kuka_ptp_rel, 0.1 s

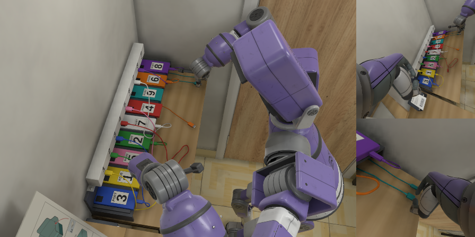R joints 93 78 -110 111 49 -84 141, 339 -463 875, 0 5 -100, -9 -99 -5, 5, tips 18 32 106, 18 62 108, 6 43 74, -10 40 66. L joints 138 74 -86 115 112 -79 2, 391 233 1265, 0 0 -100, -71 70 0, 5, tips 17 -32 106, 18 -62 108, 6 -43 74, -10 -41 66. Torso joints 492. Base. Camera 256 595 2078, 10 -57 -82, -98 -17 0

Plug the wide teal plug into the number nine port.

R: PTP_REL {A1 -0.26, A2 -1.03, A3 0.33, A4 -1.43, A5 0.32, A6 0.46, A7 -0.21}
R: GRIP(5.4)
